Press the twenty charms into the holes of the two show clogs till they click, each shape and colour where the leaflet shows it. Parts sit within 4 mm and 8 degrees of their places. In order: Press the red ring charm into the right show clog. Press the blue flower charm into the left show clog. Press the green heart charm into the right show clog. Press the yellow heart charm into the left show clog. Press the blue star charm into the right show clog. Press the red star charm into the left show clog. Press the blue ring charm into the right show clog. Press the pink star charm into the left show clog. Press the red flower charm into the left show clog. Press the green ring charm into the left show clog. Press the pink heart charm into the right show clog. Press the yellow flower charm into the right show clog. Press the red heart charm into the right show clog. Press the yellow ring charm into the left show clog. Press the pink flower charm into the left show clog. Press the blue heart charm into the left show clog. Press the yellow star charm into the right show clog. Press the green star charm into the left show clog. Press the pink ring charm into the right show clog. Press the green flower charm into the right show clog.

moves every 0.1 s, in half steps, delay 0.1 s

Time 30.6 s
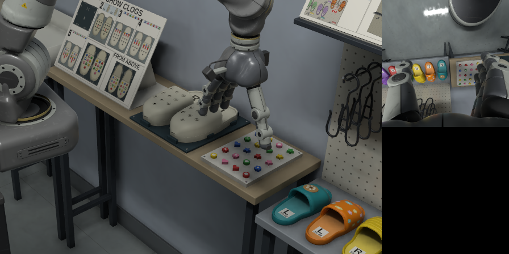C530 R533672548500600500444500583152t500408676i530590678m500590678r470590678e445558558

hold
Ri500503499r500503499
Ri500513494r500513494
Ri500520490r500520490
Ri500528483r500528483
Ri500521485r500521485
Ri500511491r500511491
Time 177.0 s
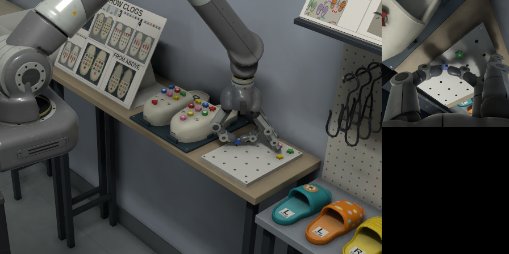C530 R542731626501600501600499502010t500481658i530606672m500514660r470604672e474591607

R488458504500458500500
R482458508502438498500r500499500
R476460509502424498500r500497501
R474460511502414498500
R470464513502406500500
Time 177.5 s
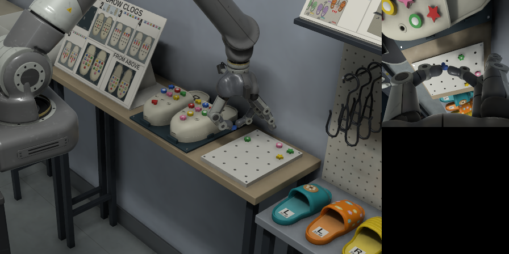C530 R537720628502600503585497553010t500481658i530605672m500514660r470601673e470581597

R468468515502400500500
R466472515502398500500
R464478515500396500500
R462484517500396500500
R460490517500396500500
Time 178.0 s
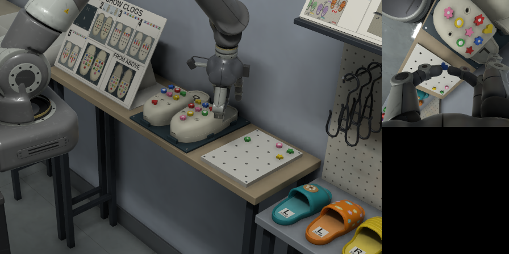C530 R528712633499600504502496600010t500481658i530605672m500514660r470600674e469575588

R462496515498396500500
R464502515498398498500
R464510515498400498500
R466512513498408498500
R470512511500418496500
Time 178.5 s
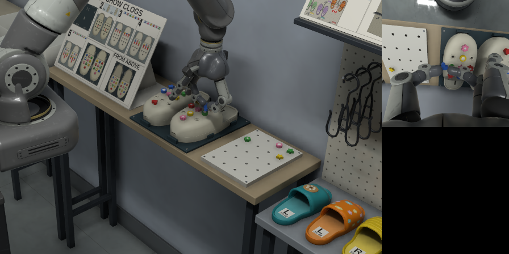C530 R517712637498600501417498556010t500481658i530605672m500514660r470600674e470575584

R476512507500432496500
R482510506500448498500
R490508504500472500500
hold
hold
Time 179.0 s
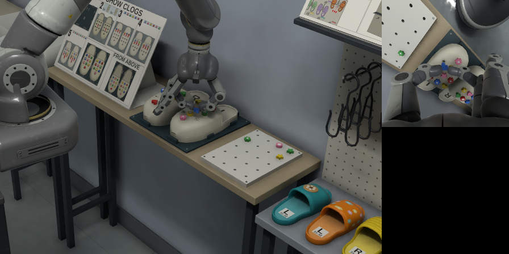C530 R512715639500600500401500511010t500481658i530605672m500514660r470600674e470575583

hold
R500512496500502500500
R500524496500504500500
R500524498
R500518500
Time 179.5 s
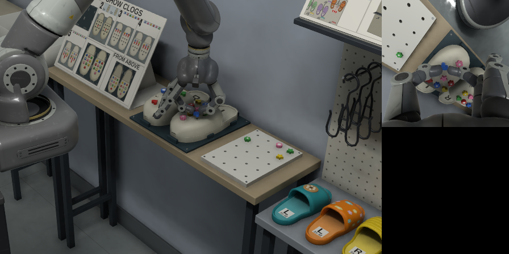C530 R512719638500600500401500513010t500481658i530605672m500514660r470600674e472577584

R500510500
hold
R500500498
hold
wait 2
R500504500500496498500t500506497i500506496m500492497r500501499
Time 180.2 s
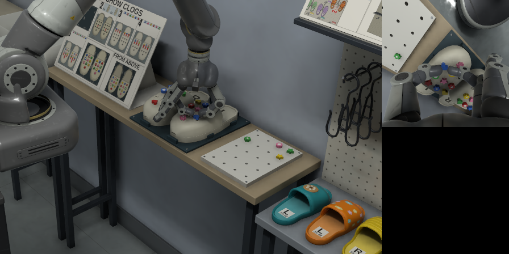C530 R512720638500600500401500513010t500481658i530605672m500514660r470600674e473578585

R500508500500494498500t500509495m500488494r500501500
R500512500i500504497m500487494r500498501
R500516500r500496502
R500518498i500501499r500495502
R500518498t500508496m500486493
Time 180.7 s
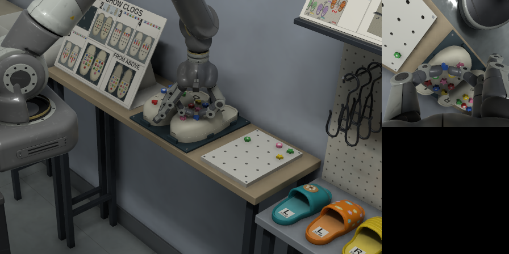C530 R512721638501600500401501510010t500482657i530605672m500515660r470598675e473578585

hold
R498518498
hold
hold
R500512498t500504499i500503499m500493498
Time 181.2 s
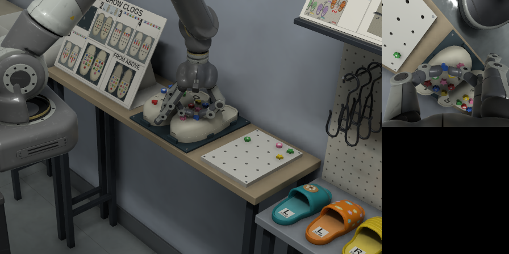C530 R512721638501600501401501510010t500481657i530603673m500515658r470596675e473578585

R500506498t500501500i500501500m500499500
R500502498t500498500m500502500
R500496498
R500488500
R504482498t500498500i500506496m500503501r500508496
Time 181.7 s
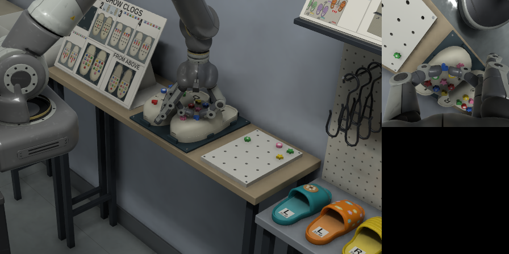C530 R512720638501600500401501510013t500480657i530603674m500516658r470596675e473578585

R526478483500506502500t500498500i500508495m500503501r500515492
R553476465502514504500t500498501i500515489m500503501r500517490
R579484454504522504500i500511492m500502501r500515490
R595494446504528504500i500514489r500512491
R607506444504532504500i500512490r500509494e541532477
